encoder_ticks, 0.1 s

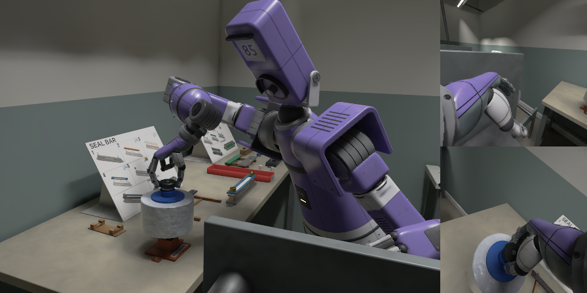R joints 144 42 -100 139 75 -101 123, 412 -127 209, 0 1 -100, 88 -48 -1, 41, tips 15 19 124, 24 74 125, 7 75 125, -10 42 57. L joints -4 21 94 129 112 -96 8, 199 402 214, 37 -59 -72, -93 -28 -24, 81, tips 15 1 124, 24 -95 126, 6 -95 125, -10 -40 66. Torso joints 385. Base. Camera 646 804 533, -38 -90 -22, -92 38 2
3681,2523,907,3631,2902,902,3444,41,15,19,124,24,74,125,7,75,125,-10,42,57,1998,2283,3123,3517,3321,958,2136,81,15,1,124,24,-95,126,6,-95,125,-10,-40,66,385,0,0,2048

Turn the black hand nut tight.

3748,2399,825,3524,3072,850,3740,26,17,39,119,23,64,123,6,65,123,-10,43,56,1998,2283,3123,3517,3322,958,2136,81,15,1,124,24,-95,126,6,-95,125,-10,-40,66,384,0,0,2048
